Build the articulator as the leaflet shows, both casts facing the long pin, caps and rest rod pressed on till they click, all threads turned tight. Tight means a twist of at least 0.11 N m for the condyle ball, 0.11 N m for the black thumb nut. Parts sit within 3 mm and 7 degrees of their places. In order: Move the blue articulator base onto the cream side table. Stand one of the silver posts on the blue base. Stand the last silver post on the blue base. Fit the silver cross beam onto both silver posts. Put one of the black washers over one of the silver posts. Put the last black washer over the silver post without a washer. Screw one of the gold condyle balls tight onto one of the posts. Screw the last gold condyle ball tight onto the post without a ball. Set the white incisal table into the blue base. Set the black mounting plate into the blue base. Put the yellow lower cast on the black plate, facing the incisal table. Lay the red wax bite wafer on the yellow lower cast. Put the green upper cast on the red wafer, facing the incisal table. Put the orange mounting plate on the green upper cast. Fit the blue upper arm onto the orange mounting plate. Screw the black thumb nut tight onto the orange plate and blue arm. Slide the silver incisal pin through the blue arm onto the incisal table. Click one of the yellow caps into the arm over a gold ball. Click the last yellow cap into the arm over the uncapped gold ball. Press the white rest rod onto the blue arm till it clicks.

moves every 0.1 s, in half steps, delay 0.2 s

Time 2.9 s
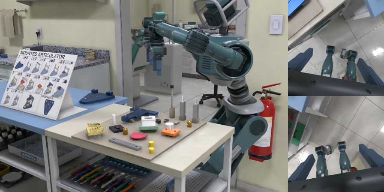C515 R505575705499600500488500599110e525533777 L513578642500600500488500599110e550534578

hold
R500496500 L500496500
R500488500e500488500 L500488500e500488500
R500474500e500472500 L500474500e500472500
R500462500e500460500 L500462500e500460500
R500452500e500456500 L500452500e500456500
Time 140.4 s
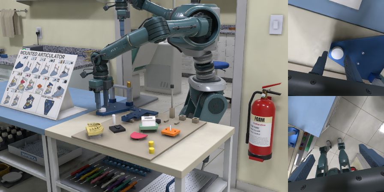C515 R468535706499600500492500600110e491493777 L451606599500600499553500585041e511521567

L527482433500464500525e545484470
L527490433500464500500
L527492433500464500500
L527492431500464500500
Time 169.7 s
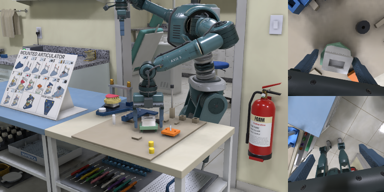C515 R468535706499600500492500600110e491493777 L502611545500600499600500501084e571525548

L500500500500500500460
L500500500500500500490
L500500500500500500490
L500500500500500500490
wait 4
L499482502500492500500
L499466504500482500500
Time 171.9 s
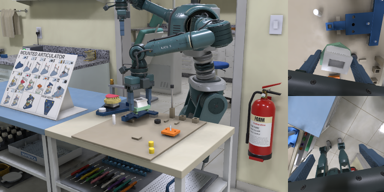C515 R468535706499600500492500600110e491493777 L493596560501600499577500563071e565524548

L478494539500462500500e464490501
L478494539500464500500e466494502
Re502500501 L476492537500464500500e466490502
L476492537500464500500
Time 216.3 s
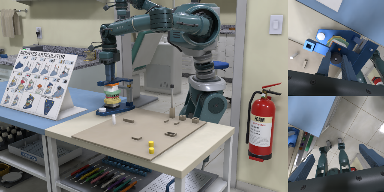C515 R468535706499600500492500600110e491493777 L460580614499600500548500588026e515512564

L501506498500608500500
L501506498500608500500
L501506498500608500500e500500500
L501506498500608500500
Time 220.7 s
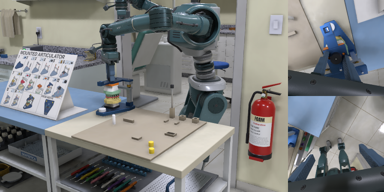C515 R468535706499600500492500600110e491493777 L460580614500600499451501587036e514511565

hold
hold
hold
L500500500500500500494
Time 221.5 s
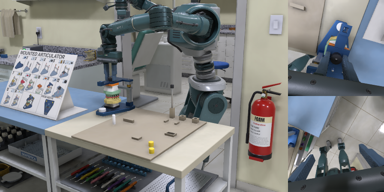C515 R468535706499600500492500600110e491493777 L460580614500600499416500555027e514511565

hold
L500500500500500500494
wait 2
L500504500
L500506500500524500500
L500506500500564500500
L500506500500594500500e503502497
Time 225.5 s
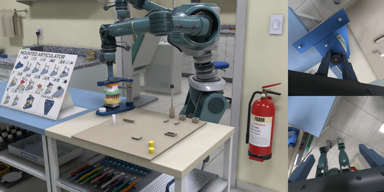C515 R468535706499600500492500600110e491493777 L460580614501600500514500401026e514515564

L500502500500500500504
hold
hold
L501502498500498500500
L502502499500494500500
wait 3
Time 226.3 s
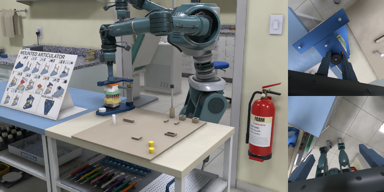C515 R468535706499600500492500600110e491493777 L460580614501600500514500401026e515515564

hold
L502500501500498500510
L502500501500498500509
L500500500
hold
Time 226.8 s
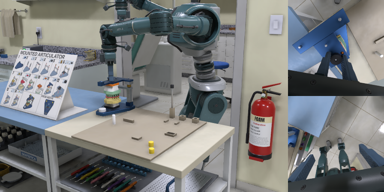C515 R468535706499600500492500600110e491493777 L460580614501600500515500401031e515515564

hold
hold
L502478499500498500500e502484501
L512456495501494498500
L542454479501484498500
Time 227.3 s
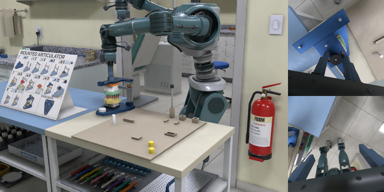C515 R468535706499600500492500600110e491493777 L460580614501600500516500401035e515515564

L574466464501476498500
L591480455500472500500
L596494452501470498494
L598502453501470498500
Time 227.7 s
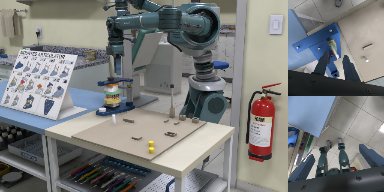C515 R468535706499600500492500600110e491493777 L471571609501600500529500404035e523512559

L598504453501470498494
L598502453499470498500
L599502451499470496500
L599502451501470496500
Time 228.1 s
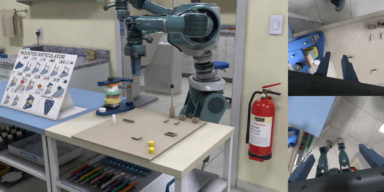C515 R468535706499600500492500600110e491493777 L492571599501600501549500413029e545516550

L598504453501470498500
L598506453501470498497e633550522
L593510455501472498497
L573518466501476498500
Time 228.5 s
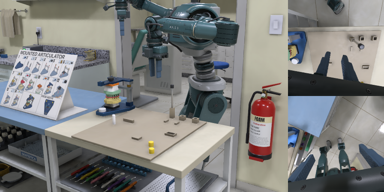C515 R468535706500600500492500600110e491493777 L513572589502600502567500426026e572523548

L551524476501482498500
L524518489
hold
hold
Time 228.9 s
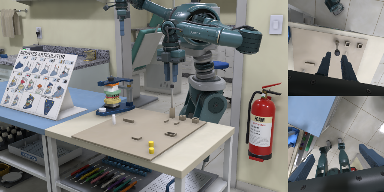C515 R468535706499600500492500600110e491493777 L527575582502600504578501437026e594531555

hold
L500514500499498498500
L500530500
L500530500
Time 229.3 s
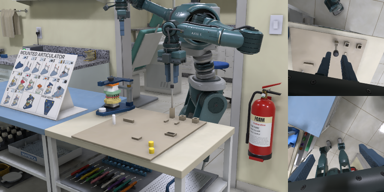C515 R468535706499600500492500600110e491493777 L527576582503600503578500437026e596532556

L500522500e504502501
L500512500e504506501
hold
hold
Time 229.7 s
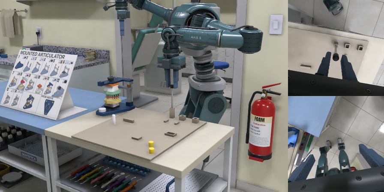C515 R468536706499600500492500600110e491493777 L527582582504600503578499438026e596531556

L500500500500498500474
hold
L500500500500500500500
hold
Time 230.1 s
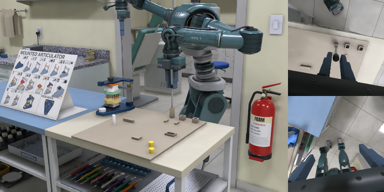C515 R468535706499600500492500600110e491493777 L527582582503600503579499438016e596531556

hold
hold
L500482500
L500462500
L500452500
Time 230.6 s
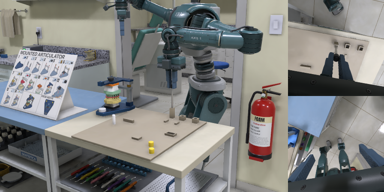C515 R468535706499600500492500600110e491493777 L527582582503600503579499438013e596531556

L500450500
L498448499500498500500
L493448502500494500500
L468446509500482500500
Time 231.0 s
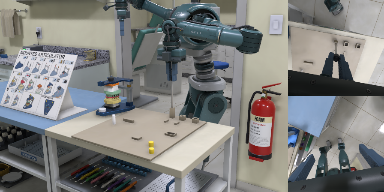C515 R468535706499600500492500600110e491493777 L527572582503600503579499438013e595531555

L441444515500470500500
L419452519501464498500
L408462522502462501500
L403470524502462501500
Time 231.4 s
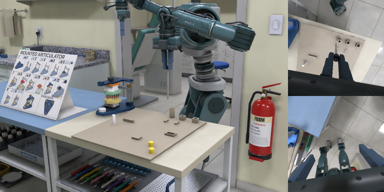C515 R468535706499600500492500600110e491493777 L520561584503600503586499449013e584527551

L401472524499462502500
L401472524499460502500
L401472524499460502500e404464512
L401472524499462502500e411462519
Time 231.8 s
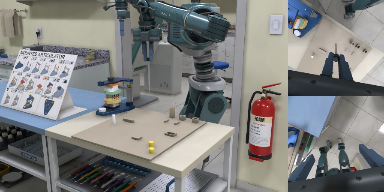C515 R468535706499600500492500600110e491493777 L500553589502600504597499475013e560518548

L401472524499462502500
L401472522501462502500
L401472522501460502500
L401474522499460502500
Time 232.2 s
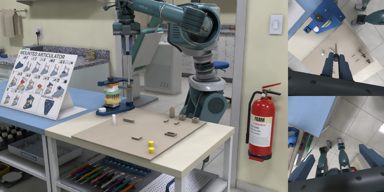C515 R468536706499600500492500600110e491493777 L478548594500600504600499504013e539511552

L403478523499462502500
L421494518499468502500e441480541
L444508512499476502500
L470508503499486502500
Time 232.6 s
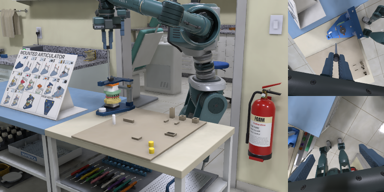C515 R468535706499600500492500600110e491493777 L457542599499600504595500532013e521505561

L490504499500496500500
hold
hold
hold
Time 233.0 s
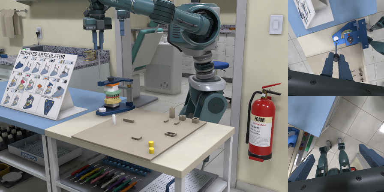C515 R468535706499600500492500600110e491493777 L449543601498600503590501543013e516504565

hold
L504506499
L505510497
L503514497
L502516501
L500524500
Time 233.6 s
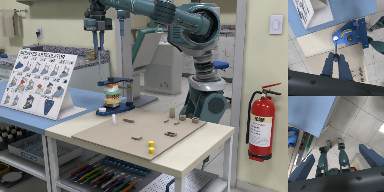C515 R468535706499600500492500600110e491493777 L450544601498600503591501542013e517505564

L500532500
L501542498
L501552498
L500558500
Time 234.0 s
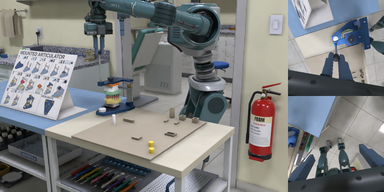C515 R468535706499600500492500600110e491493777 L450549601498600504591501542013e517507564

L500558500e504516495
L500556500
L500556500
L500556500
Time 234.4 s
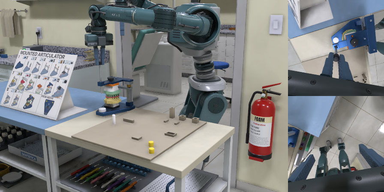C515 R468535706499600500492500600110e491493777 L450561600498600503591500542013e517511562

L501554498
L501542498
L500528500
L500512500
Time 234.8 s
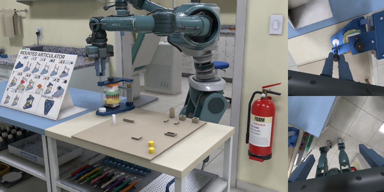C515 R468535706499600500492500600110e491493777 L450573600498600503591500542013e517515562

hold
hold
L500502500500500500510
hold
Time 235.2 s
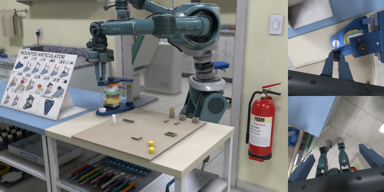C515 R468535706499600500492500600110e491493777 L450577600498600504591501542013e517517562

hold
hold
hold
hold
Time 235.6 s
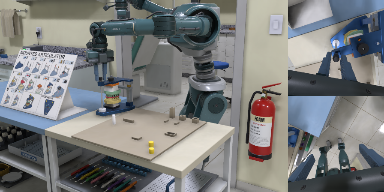C515 R468535706499600500492500600110e491493777 L450577600498600504591501542023e517517562

L501476498
L505456489
L523464459e534486479
L543488427e561492464
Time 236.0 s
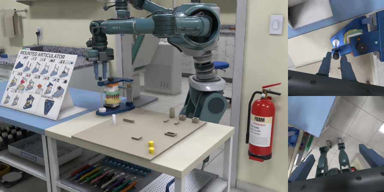C515 R468535706499600500492500600110e491493777 L451574600498600504591501542023e517517562

L555512410
L555526410498500499507
L552532411
L552534411499500498500
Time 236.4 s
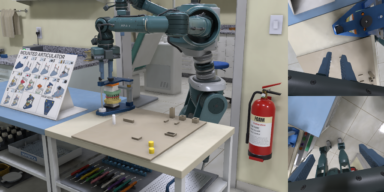C515 R468535706499600500492500600110e491493777 L460573584498600504591501542025e529515555

L553536410499500498500
L553536408
L553534410498500499500
L553534410
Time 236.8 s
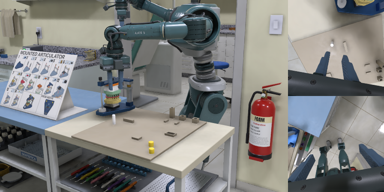C515 R468535706499600500492500600110e491493777 L471580565499600503591500542030e544520550

L552534411498500499500
L553534410
L553534410496500499500
L553534410
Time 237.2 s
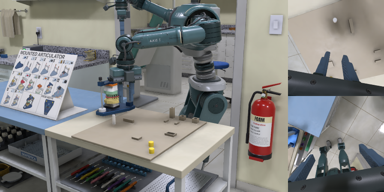C515 R468535706499600500492500600110e491493777 L483587546499600502591500542030e556522548

L553536410
L553536410499500498500
L552536411
L549538417498500499500
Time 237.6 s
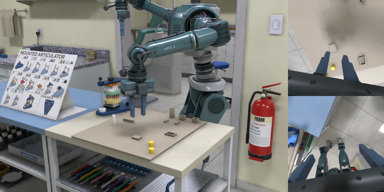C515 R468535706499600500492500600110e491493777 L494595526500600501591500542030e564523547

L538540436
L523538459
L511524478498500499500
hold
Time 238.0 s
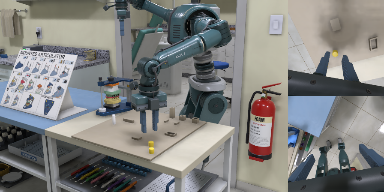C515 R468535706499600500492500600110e491493777 L504603511501600500591499542030e564523548

hold
hold
hold
L499520502
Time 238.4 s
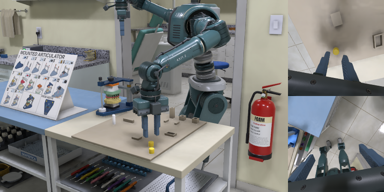C515 R468535706499600500492500600110e491493777 L505605509501600499591499542030e563524547

L501540502
L502544501
L498532499
L500518500
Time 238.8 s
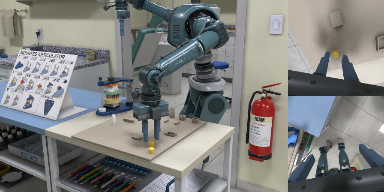C515 R468535706499600500492500600110e491493777 L505610509501600499591499542030e562524548

hold
L500500500
L498498499500500500470
hold
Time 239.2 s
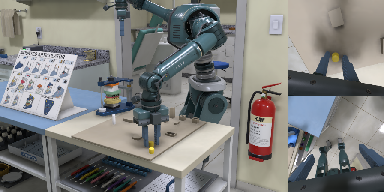C515 R468535706499600500492500600110e491493777 L505614509501600499591499542030e560525548

L500500500
hold
hold
hold
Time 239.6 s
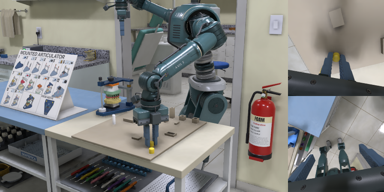C515 R468535706499600500492500600110e491493777 L505613509501600499591499542017e560525548

hold
L500480508
L497458518
L488448546
L481450576
L476458591
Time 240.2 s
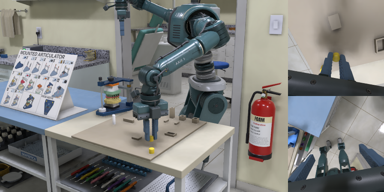C515 R468535706499600500492500600110e491493777 L504608512501600499591499542017e563524547

L476464597500500500500
L475470601
L475472601
L475472601
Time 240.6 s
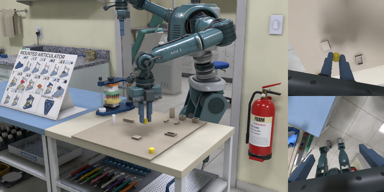C515 R468535706499600500492500600110e491493777 L499599532501600498591500542017e569523548

L476472599
L475472601
L473472601
L473472601
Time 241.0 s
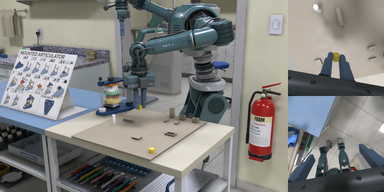C515 R468535706499600500492500600110e491493777 L494593553500600498591500542017e567522548

L476472599
L476472599
L476472599e434496505
L476472599e426492509
